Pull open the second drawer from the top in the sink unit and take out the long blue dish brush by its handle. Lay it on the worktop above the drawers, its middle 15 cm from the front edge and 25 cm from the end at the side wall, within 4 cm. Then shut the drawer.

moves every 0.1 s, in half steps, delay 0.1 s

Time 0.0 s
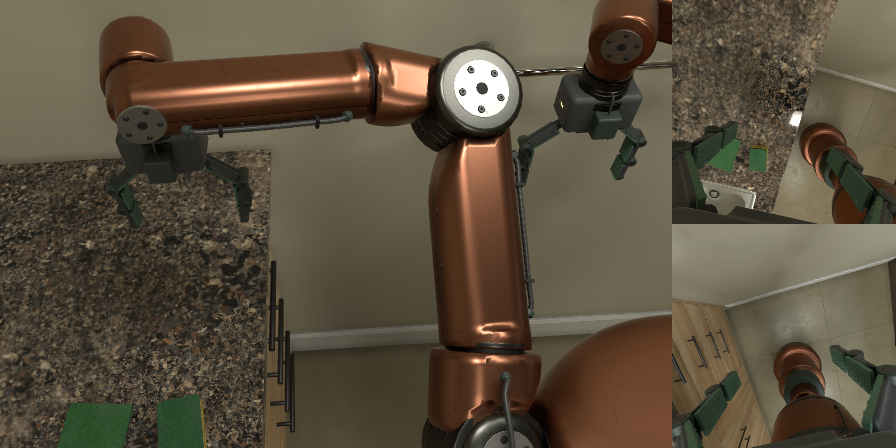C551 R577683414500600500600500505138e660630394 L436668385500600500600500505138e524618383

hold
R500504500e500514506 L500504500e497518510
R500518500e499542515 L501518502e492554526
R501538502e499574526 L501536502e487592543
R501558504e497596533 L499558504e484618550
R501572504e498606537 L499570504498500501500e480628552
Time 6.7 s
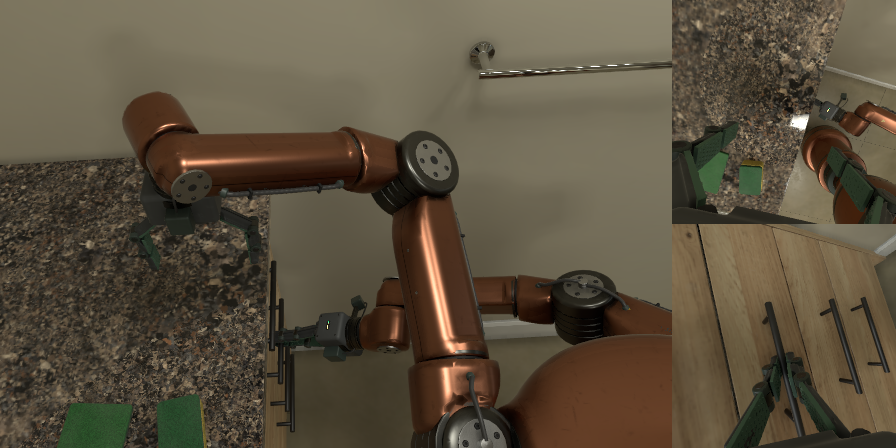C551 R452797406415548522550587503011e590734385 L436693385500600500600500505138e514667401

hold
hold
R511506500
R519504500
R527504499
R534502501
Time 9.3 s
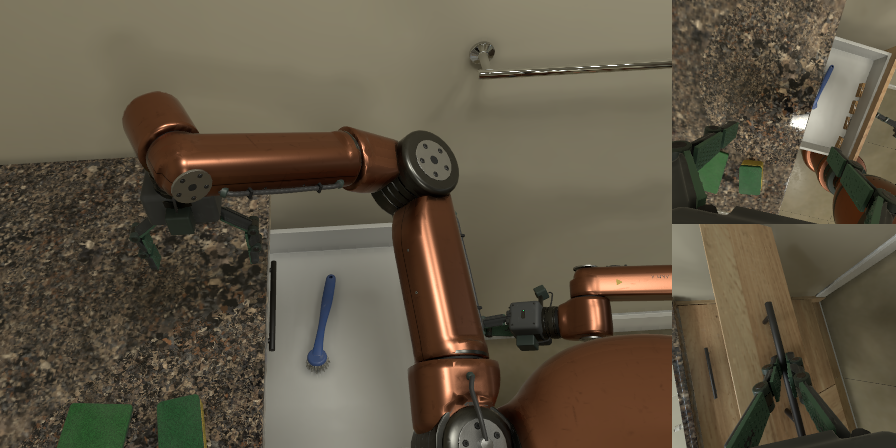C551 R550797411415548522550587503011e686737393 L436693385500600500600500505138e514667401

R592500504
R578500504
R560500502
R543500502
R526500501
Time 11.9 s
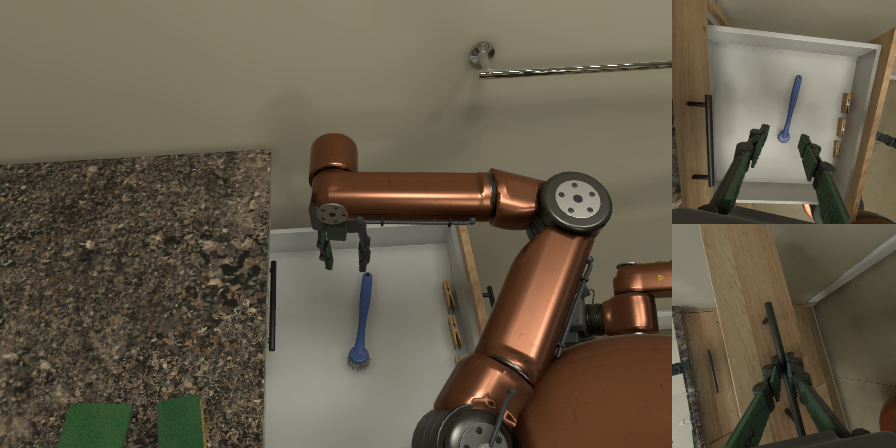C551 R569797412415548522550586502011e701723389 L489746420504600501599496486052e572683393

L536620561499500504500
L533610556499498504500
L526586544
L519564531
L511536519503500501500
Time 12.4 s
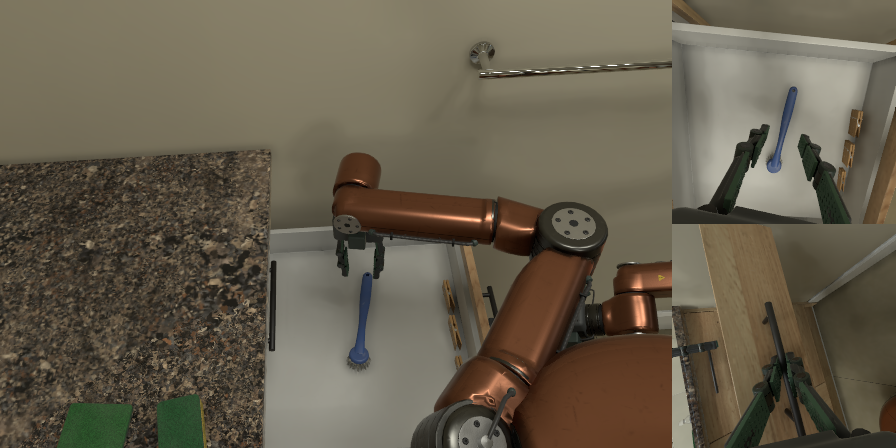C551 R569797412415548522550586502011e701722389 L496769432501600499599499487052e575698391

hold
hold
hold
hold
L502524499
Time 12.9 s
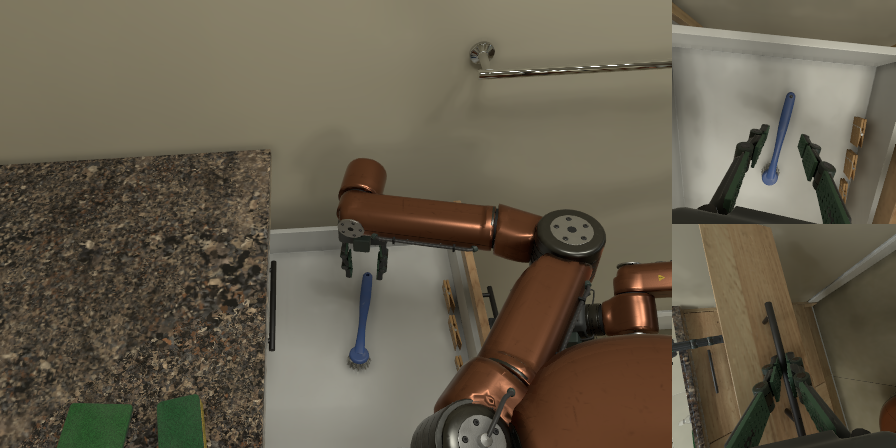C551 R569797412415549522550586502011e701722389 L498774435501600500599499487052e575701391

L503552501500498500500
L505586502e497540499
L504604505e495548498
L503604503501498502500e493548498
L503592501
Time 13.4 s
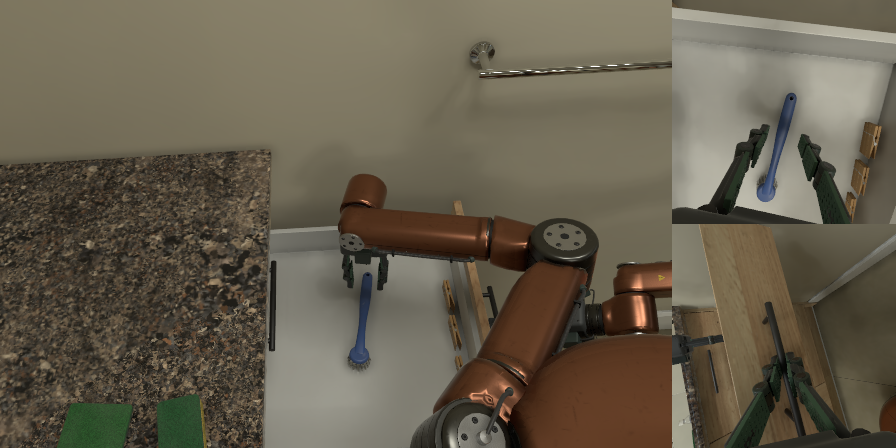C551 R569797412415549522550586502011e701723389 L498787435501600499599499488052e574706391

L502572499
L502552499500500500460
L500532500500500500460
L500516500500500500460
L500506500502500499460
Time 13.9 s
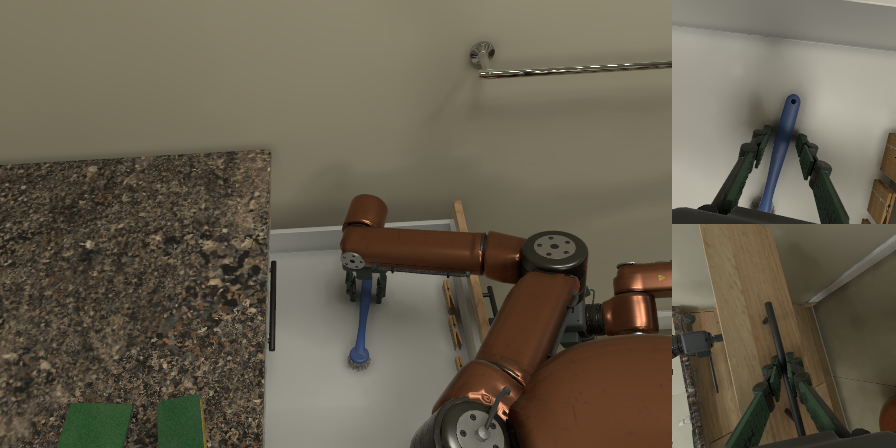C551 R569797412415549522550586502011e701723389 L498800435500600499599500489041e573713390

L500500500502500499464
hold
hold
hold
hold
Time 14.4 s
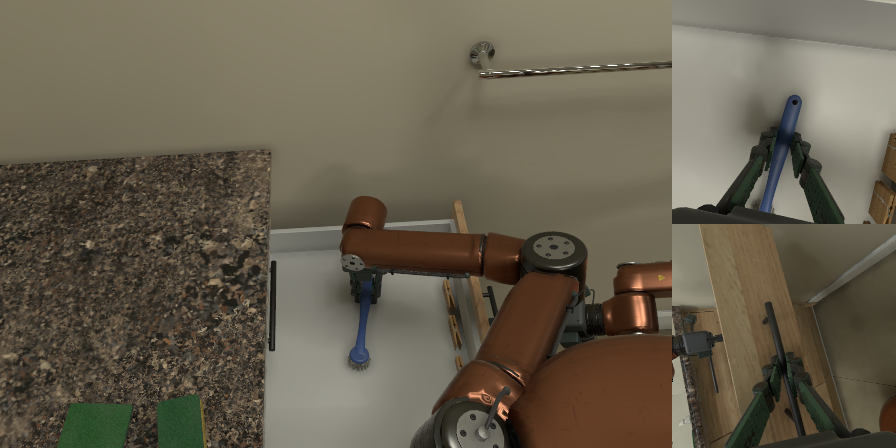C551 R569797412415549522550586502011e701723389 L499800435501600500599499489024e573714390

L496472499
L491444499497500499500
L476406498496498495500
L465384496492496490500
L450368496492496488500
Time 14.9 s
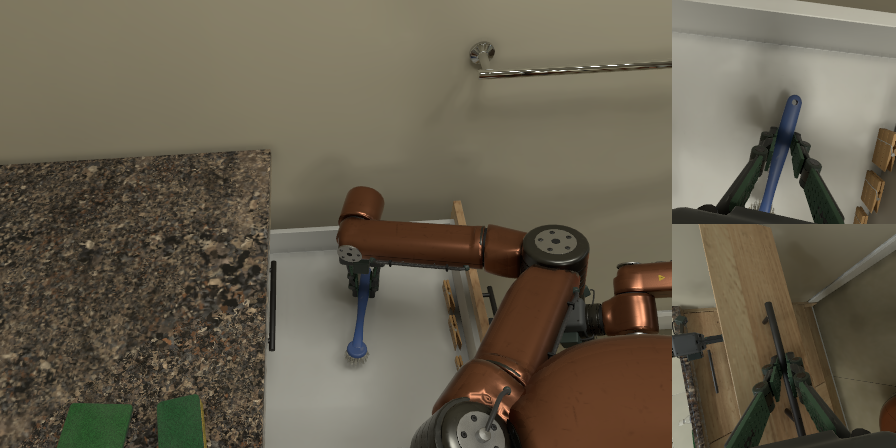C551 R569797412415549522550586502011e701723389 L497791435502600499599498489024e573711391

L446362496492496488500e436414542
L444358496493496492500e442412533
L446358498
L447356500496498501500
L449356501
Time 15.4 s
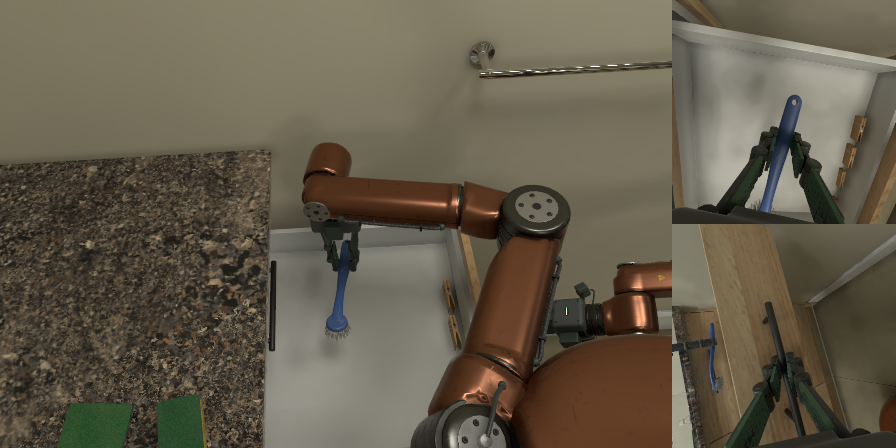C551 R569797412415549522550586502011e701723389 L486764435508600495599492492024e562694398

L450356503499500504500
L448356501499500504500e456422507
L441360502499500504500e447422506
L430366501499500504500e436424505
L413380501501500504500e420432507
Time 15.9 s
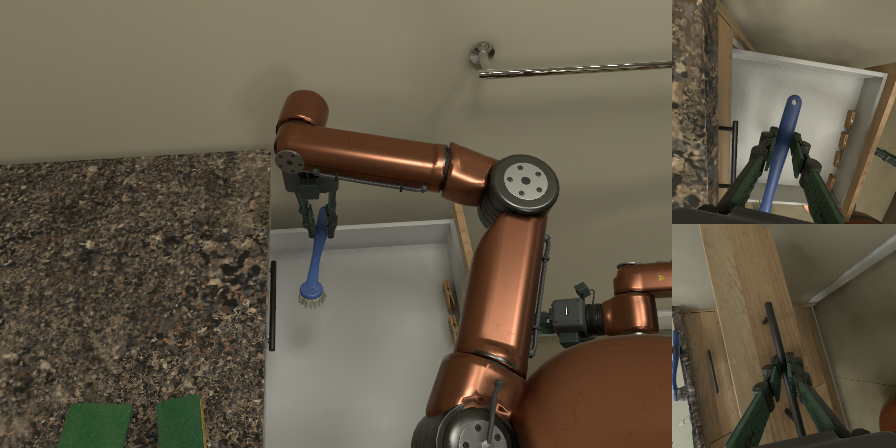C551 R569797412415549522550586502011e701723389 L475735435505600494600495492024e554679400

L396396500504500505500e405440508
L377422501e388450507
L365446501504502505500
L356472500
L349492500506504504500
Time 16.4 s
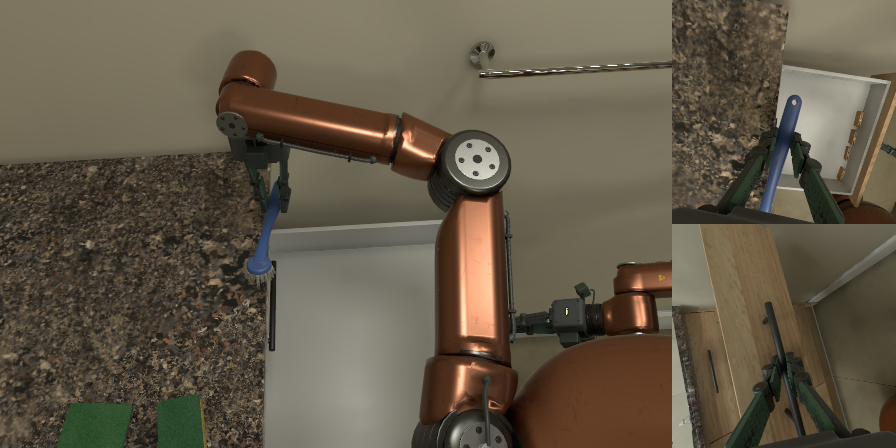C551 R569797412415549522550586502011e701723389 L453717436503600496600497492024e534667402

L349506500
L349514500506504504500
L360522500
L379530500505502502500
L417542499505502502500
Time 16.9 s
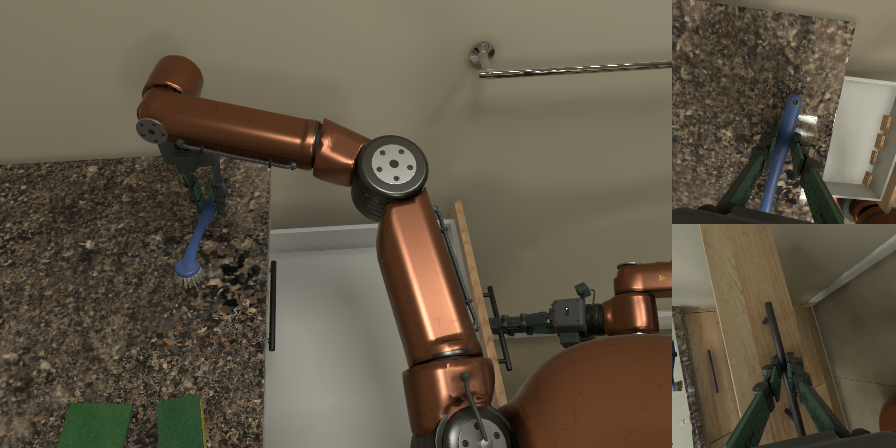C551 R569797412415549522550586502011e701723389 L423719436501600498599499489024e505668400

L456548501
L485546501
L499538503
hold
L502512499
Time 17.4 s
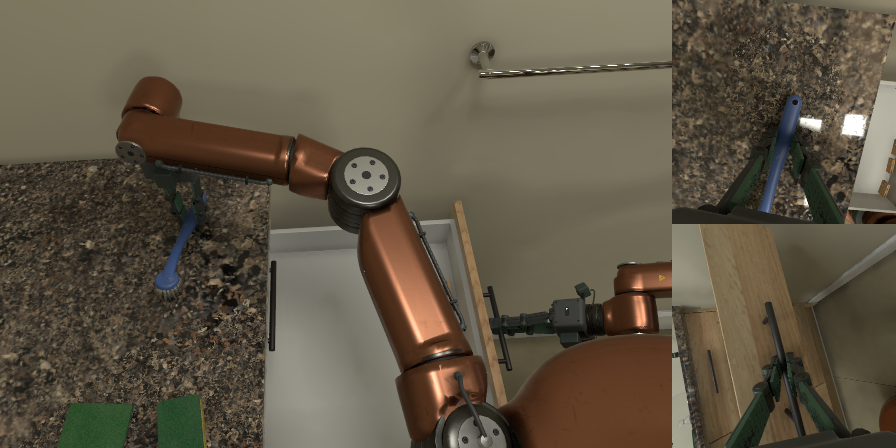C551 R569797412415549522550586502011e701723389 L415727436500600500599500488024e496673399

hold
hold
hold
hold
L500500500500500500528
hold
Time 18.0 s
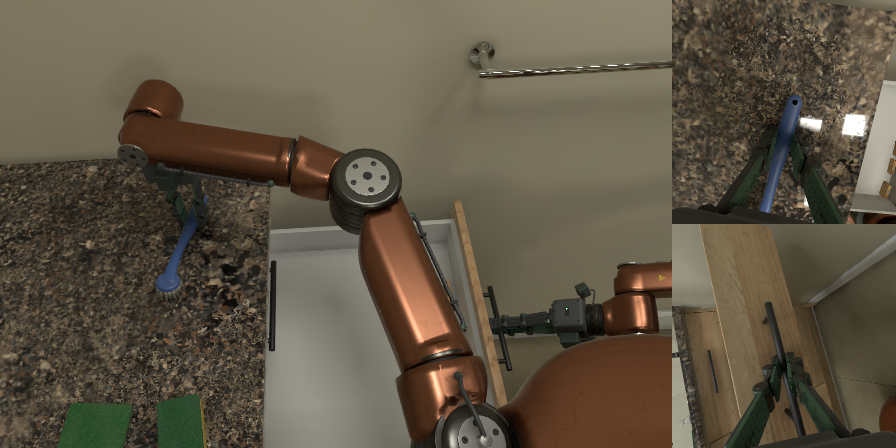C551 R569797412415549522550586502011e701723389 L415728436500600500599500489024e497673400

hold
hold
hold
hold
hold
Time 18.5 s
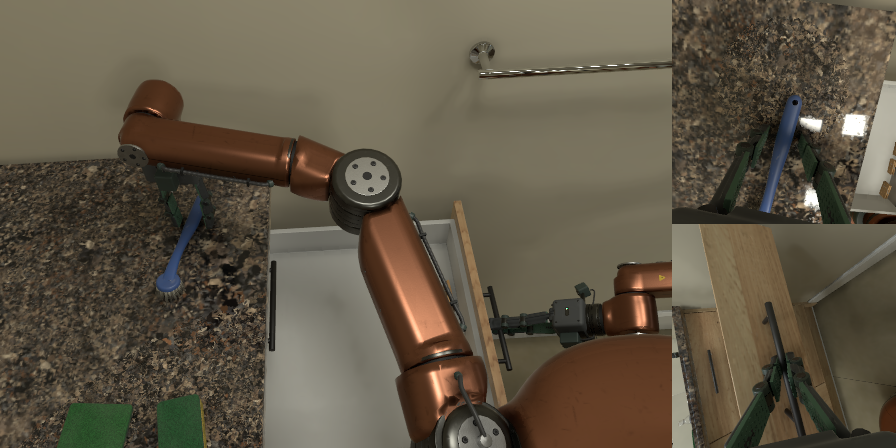C551 R569797412415549522550586502011e701723389 L415728436500600500599500488052e496674400

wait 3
L500486500500500500518
L499462498
L502432495500500500536
L508406487e496442482
L514390474500500500540
L521384459500500500534
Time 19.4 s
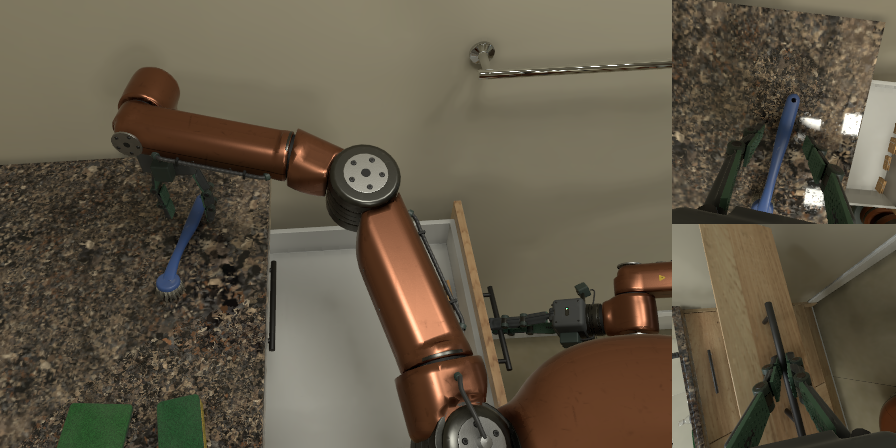C551 R569797412415549522550586502011e701723389 L415720435500600500599500489072e496669398

L526388446500500500540e531422479
L529398443500500500534e535412473
L526414448500500500539e532414470
L522434460e525434474
L513456472
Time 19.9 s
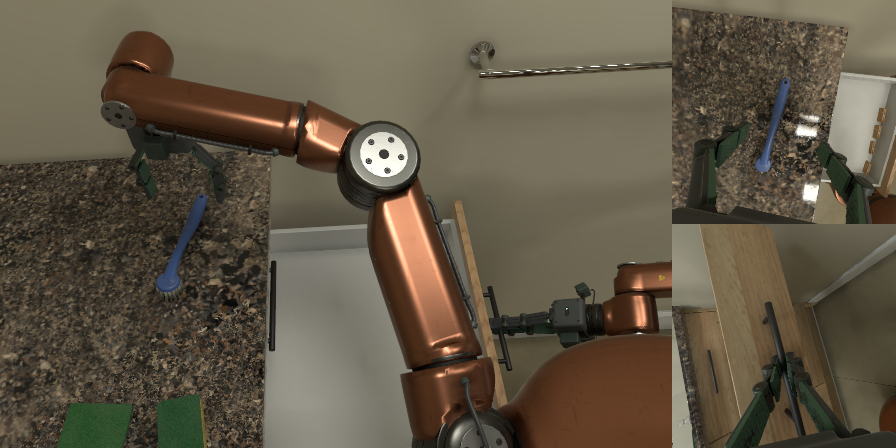C551 R569797412415549522550586502011e701723389 L420699426500600501599500489116e501653393

L507478485497500499500
hold
L501498497
hold
hold
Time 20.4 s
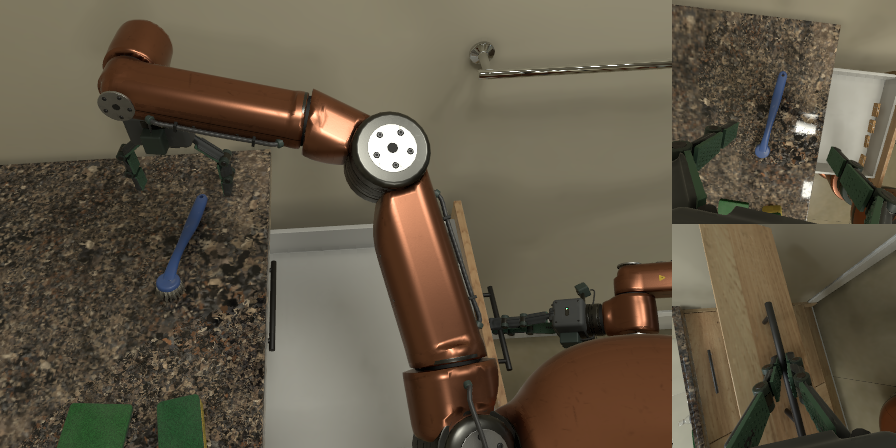C551 R569797412415549522550586502011e701722389 L422693422500600500599500489138e503648391

hold
R487500500
R472500499
R448500497
R423500497e450548520
R399500495e428560525
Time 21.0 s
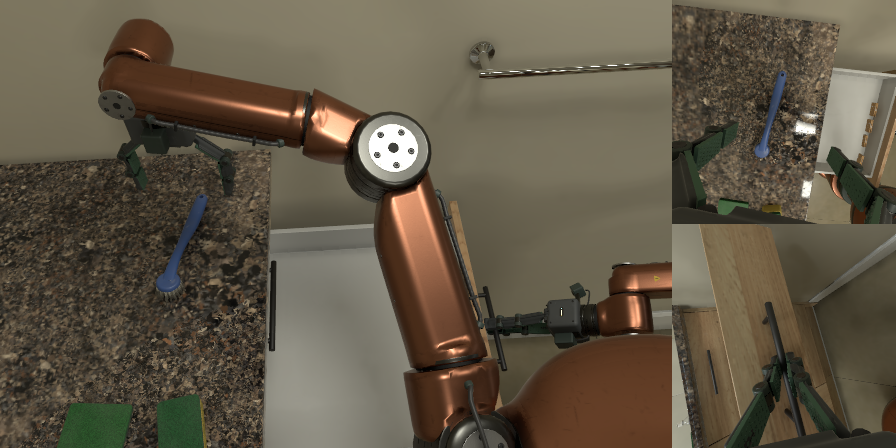C551 R565797412416549522550586502011e700725389 L422693422500600500599500489138e503648391

R377500494e409568530
R362502493e394572529
R354502494e380568527
R351502493e373560524
R351502493e368550521
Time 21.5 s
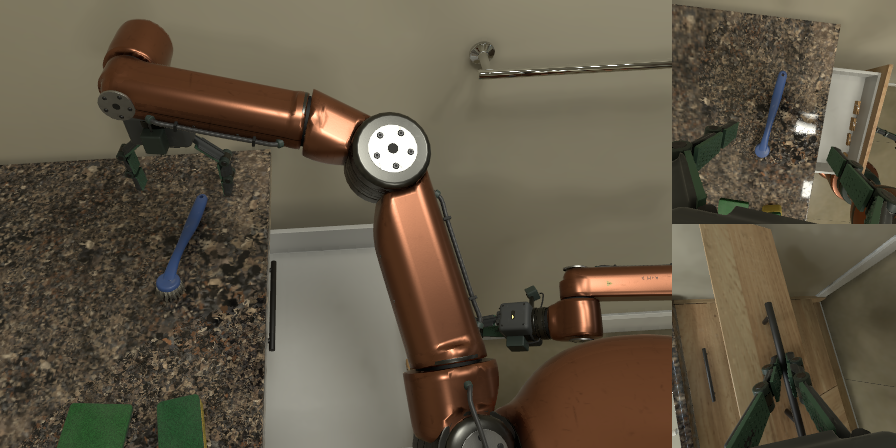C551 R540797410416549523551586502011e682739394 L422693422500600500599500489138e503648391

R351502493e364540518
R351502493e360530513
R352502495e359522509
R352502495e357512504
R354502494e355504498
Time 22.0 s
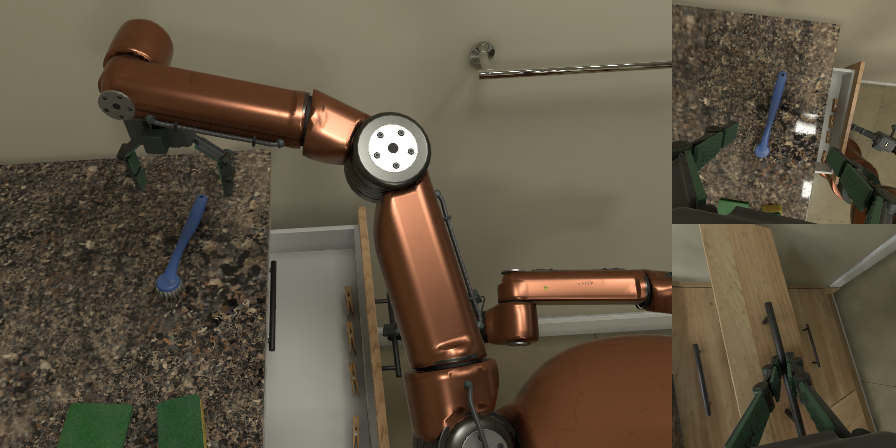C551 R510797409416549523550586502011e654747397 L422693422500600500599500489138e503648391

R354502494e353494492
R356502495e354486488
R360502494e358478482
R373502496e367474477
R386502496e378470473
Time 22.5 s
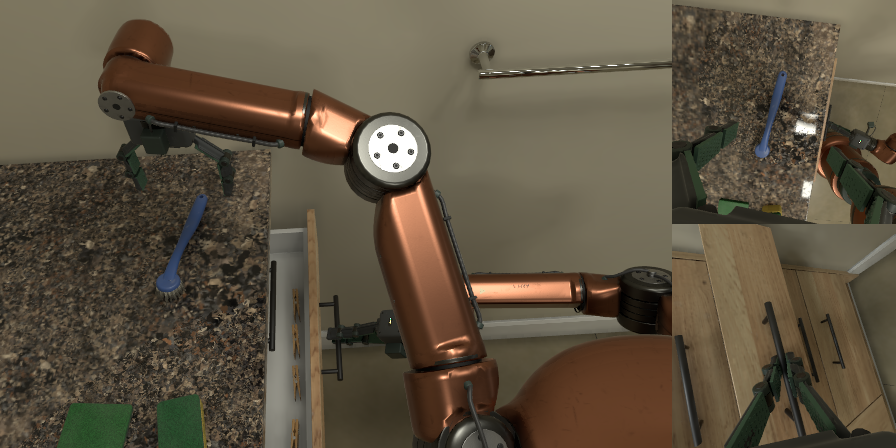C551 R480797408415549522550586502011e624746396 L422693422500600500599500489138e503648391

R403502496e395470471
R418502497500500500500e408470473
R434502498e426474475
R449502499
R460502499
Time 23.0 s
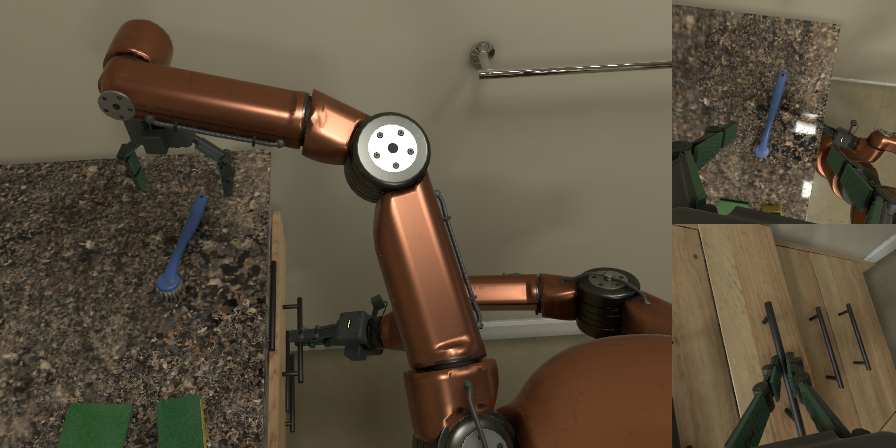C551 R462797407415549522550586502011e603740390 L422693422500600500599500489138e503648391

R468502501
R472502499
R472502499
R474502499
R477502500
